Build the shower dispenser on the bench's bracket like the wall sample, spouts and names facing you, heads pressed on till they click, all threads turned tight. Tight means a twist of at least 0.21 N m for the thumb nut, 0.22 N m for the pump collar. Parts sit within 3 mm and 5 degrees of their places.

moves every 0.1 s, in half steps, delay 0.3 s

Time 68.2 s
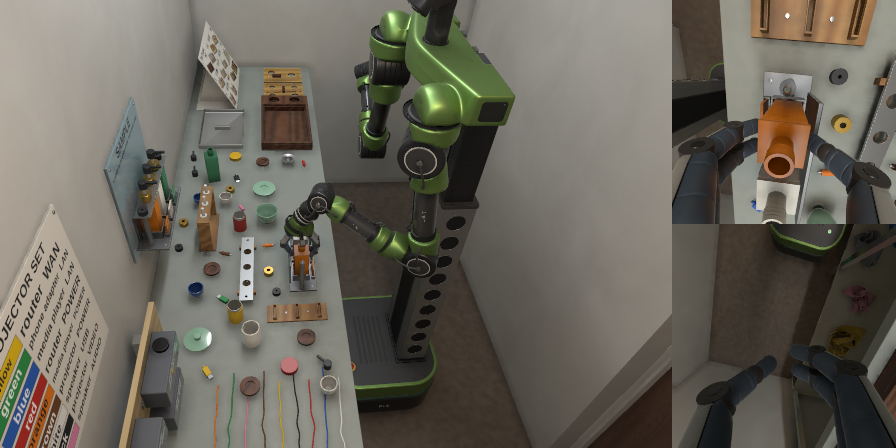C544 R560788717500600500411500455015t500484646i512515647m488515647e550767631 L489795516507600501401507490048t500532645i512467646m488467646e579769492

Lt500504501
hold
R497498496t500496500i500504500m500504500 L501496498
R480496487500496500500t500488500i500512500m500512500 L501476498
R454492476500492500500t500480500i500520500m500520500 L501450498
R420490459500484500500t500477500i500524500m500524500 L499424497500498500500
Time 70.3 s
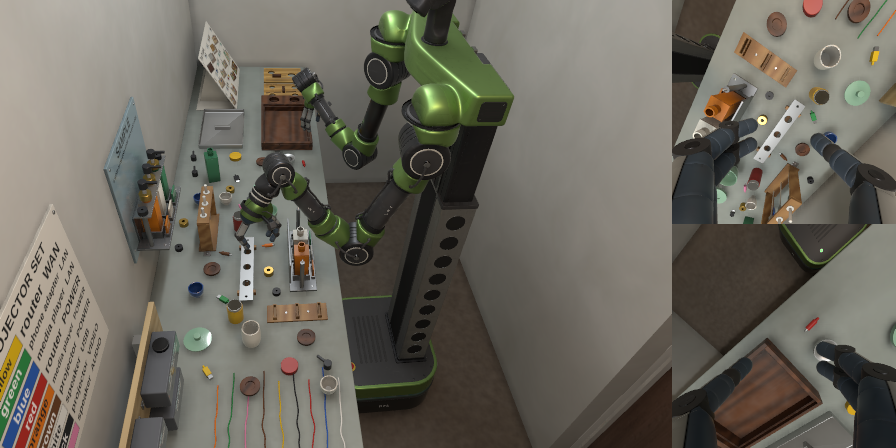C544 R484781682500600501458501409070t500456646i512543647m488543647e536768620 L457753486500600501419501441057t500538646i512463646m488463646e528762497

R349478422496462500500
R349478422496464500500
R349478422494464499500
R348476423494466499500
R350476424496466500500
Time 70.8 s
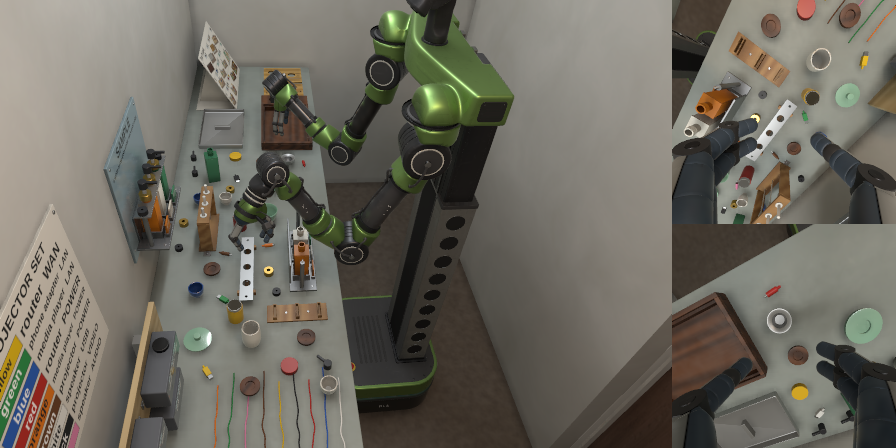C544 R457778669501600499481499402070t500456646i512543647m488543647e519763621 L456753485500600500419500441057t500538646i512463646m488463646e527762496

R350476424495466502500
R350478424495464502500
R351478427495464504500
R356480430497462505500
R366486437497464505500
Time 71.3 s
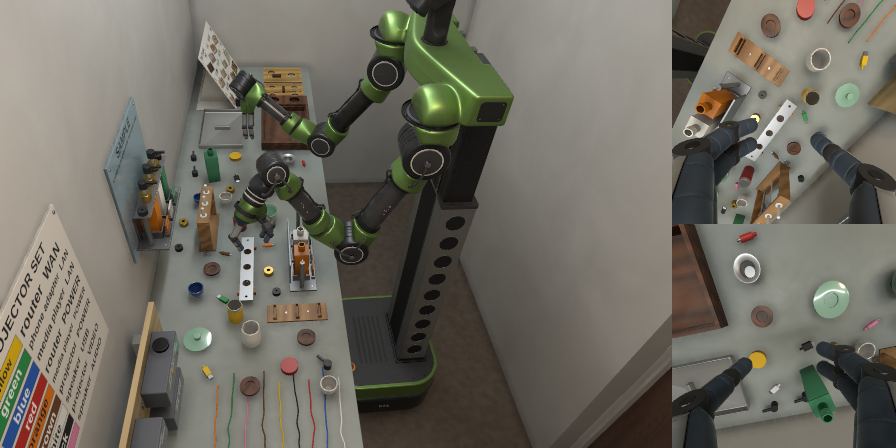C544 R423773653504600496507496400070t500456646i512543647m488543647e499753619 L456753485500600500419500441057t500538646i512463646m488463646e527762496

R390500448497466505500
R417516460499474506500
R450536475500482504500
R473550488500490504500
R491558495
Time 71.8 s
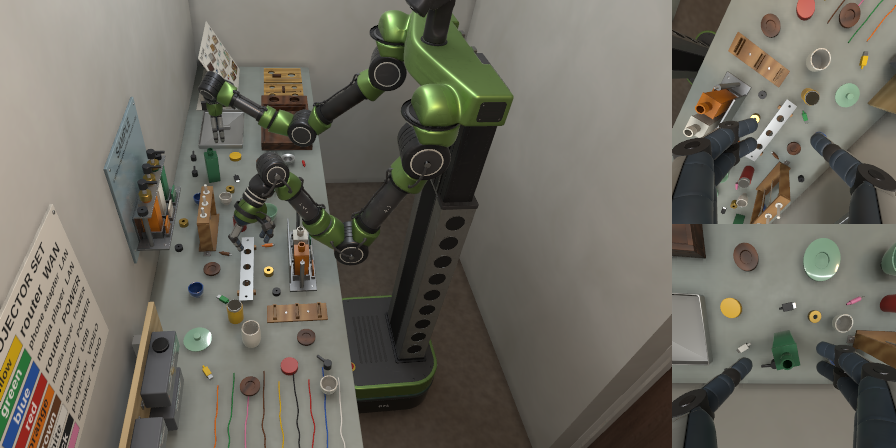C544 R398772641503600495530494405070t500456646i512543647m488543647e484740616 L456753485500600500419500441057t500538646i512463646m488463646e527762496

R498554499
R502540501
hold
hold
R503502499
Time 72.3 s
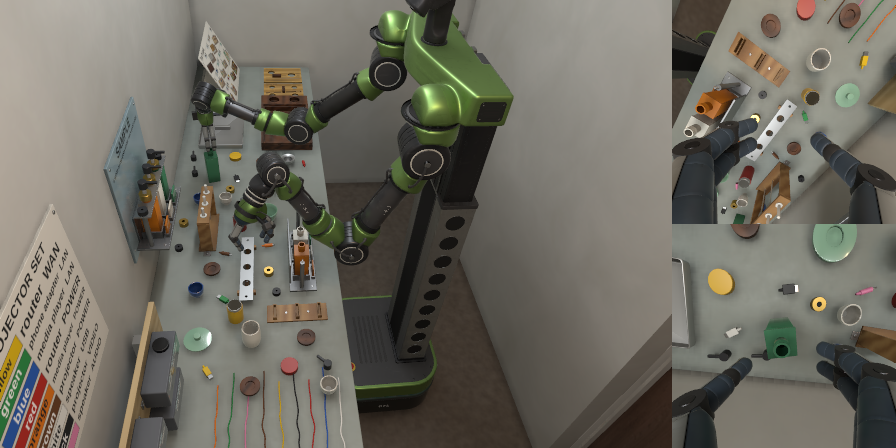C544 R394782640502600495534494406070t500456646i512543647m488543647e484741615 L456753485500600500419500441057t500538646i512463646m488463646e527762496

hold
hold
hold
hold
hold
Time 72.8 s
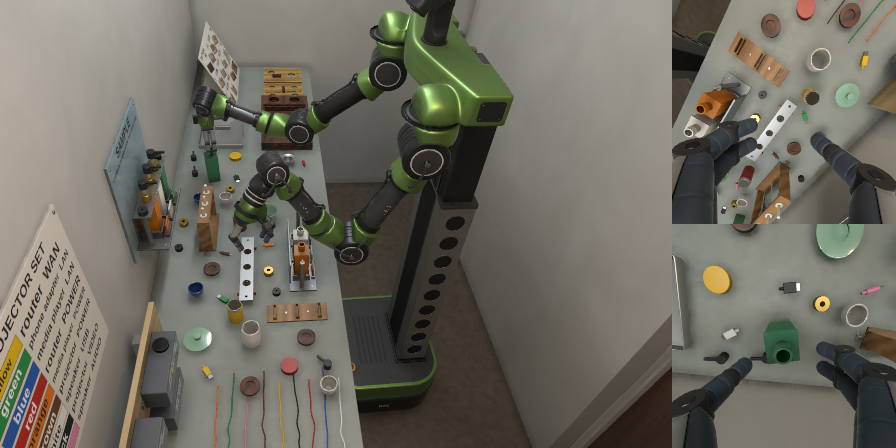C544 R394784640502600495534494406070t500456646i512543647m488543647e485741615 L456753485500600500419500441057t500538646i512463646m488463646e527762496

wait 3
R503518499500498500500
R503538499
R503554499
R503558499
R503552499
R503542499
R503524499
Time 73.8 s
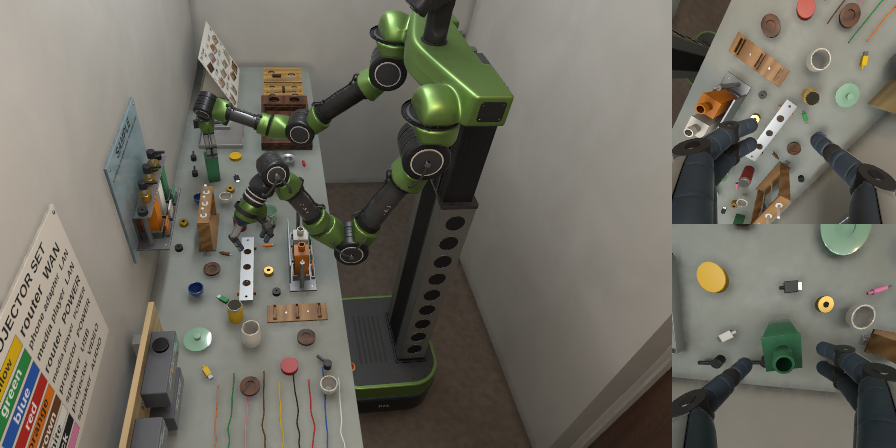C544 R394792640502600495535494407070t500456646i512543647m488543647e485742615 L456753485500600500419500441057t500538646i512463646m488463646e527762496

R503512499
hold
Rt500504500i500496500m500496500
Rt500512500i500488500m500488500
Rt500512500i500488500
